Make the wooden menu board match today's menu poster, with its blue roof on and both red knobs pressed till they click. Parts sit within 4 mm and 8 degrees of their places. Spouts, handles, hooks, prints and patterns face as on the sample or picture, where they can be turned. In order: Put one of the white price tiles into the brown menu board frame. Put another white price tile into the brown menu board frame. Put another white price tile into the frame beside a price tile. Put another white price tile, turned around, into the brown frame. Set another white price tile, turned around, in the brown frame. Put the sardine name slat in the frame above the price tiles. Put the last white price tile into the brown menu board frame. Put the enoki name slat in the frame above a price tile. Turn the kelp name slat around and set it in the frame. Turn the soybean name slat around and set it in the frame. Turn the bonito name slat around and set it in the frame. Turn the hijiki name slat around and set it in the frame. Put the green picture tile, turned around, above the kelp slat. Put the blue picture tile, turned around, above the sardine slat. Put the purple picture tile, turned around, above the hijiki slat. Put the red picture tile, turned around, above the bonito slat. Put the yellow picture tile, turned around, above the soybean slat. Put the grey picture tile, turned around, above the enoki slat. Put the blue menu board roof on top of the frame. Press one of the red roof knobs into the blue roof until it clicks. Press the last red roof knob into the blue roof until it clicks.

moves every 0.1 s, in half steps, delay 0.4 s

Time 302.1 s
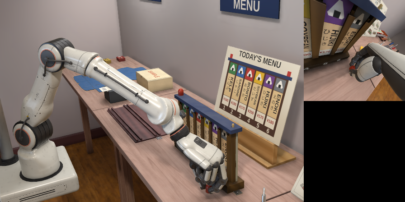C521 R536671502500600499589499455010t522551676i534583678m508581677r486560580l469560573e417566549

R499398502
R499398502498500499500
R501400503
R507398504
R517404510500498500500
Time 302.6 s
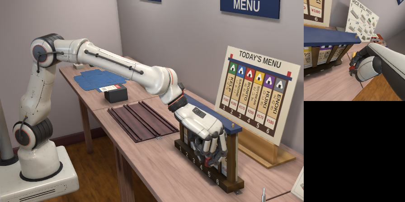C521 R536644502501600499589499455010t522551676i534583678m508581677r486560580l469560573e410562552

R536416518
R554434526501500498500
R572460536
R574490536i496482493m500488494r499501499
R558514528
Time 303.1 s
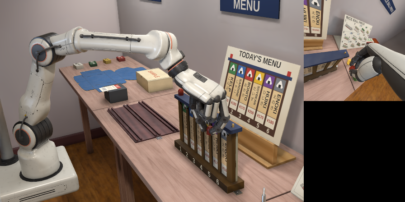C521 R540616504502600498590497456010t522551676i534583678m508581677r486560580l469560573e411562553

R536522518
R516514509499500497500
R503504502
hold
hold
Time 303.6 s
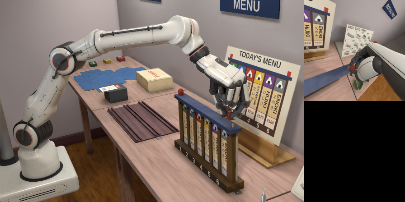C521 R556613511502600499589498455010t522551676i534583678m509582677r485561579l469560572e425570552

R496502500
R497504498
R497506498
R497506501
R497506501
